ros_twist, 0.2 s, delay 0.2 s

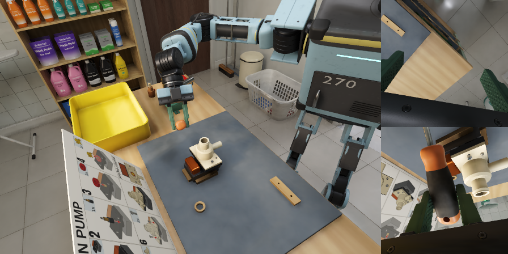R 492 -437 159, 47 43 -77, -69 72 -3, 33. L 418 111 359, 0 0 -100, 0 100 0, 110. Base. Camera 909 -84 620, -60 -45 -66, -54 84 -8

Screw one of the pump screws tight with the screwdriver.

right_twist: {linear: {x: -0.063, y: -0.012, z: 0.027}, angular: {x: 0.47, y: -0.61, z: -0.28}}
right_gripper: {position: 0.001}
left_twist: {linear: {x: 0.000, y: 0.000, z: 0.000}, angular: {x: 0.00, y: 0.00, z: 0.00}}
left_gripper: {position: 0.110}
cmd_vel: {linear: {x: 0.000, y: 0.000}, angular: {z: 0.00}}
